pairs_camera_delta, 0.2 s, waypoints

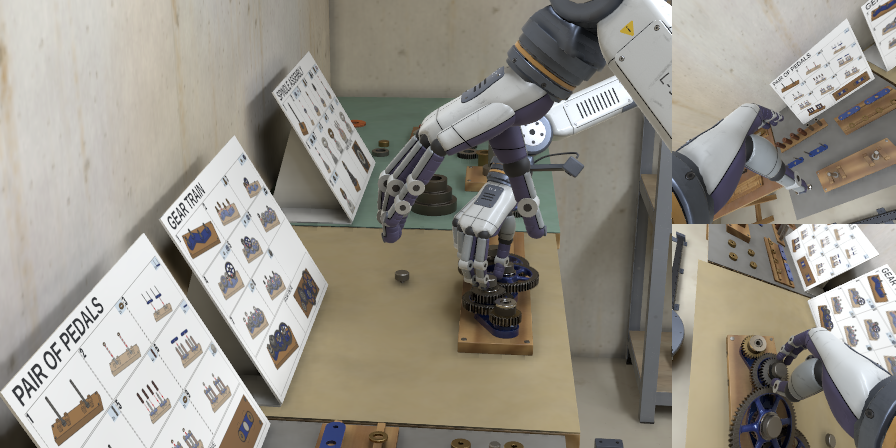R 234 78 1693, 3 94 34, -70 26 -67, 29, tips 15 25 124, 24 69 125, 7 69 125, -10 40 66, -22 39 59. L 108 -1 932, 2 94 33, 99 3 -13, 96, tips 15 12 123, 21 -106 124, 4 -106 125, -13 -107 122, -28 -104 102. Base. Camera 727, -2 -94 -33

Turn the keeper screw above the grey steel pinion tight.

R: position x=+0 y=+1 z=-1 rotation rx=-1.4 ry=-46.3 rz=-16.3 grip=-1 thumb thumb_x=-1 thumb_y=+1 thumb_z=+0 index index_x=+0 index_y=-1 index_z=+0 middle middle_x=+0 middle_y=-1 middle_z=+0 ring ring_x=+0 ring_y=+0 ring_z=-1 little little_x=+1 little_y=+1 little_z=+0 | L: position x=+0 y=+0 z=+0 | base forward=+0 left=+0 turn_left=+0.0
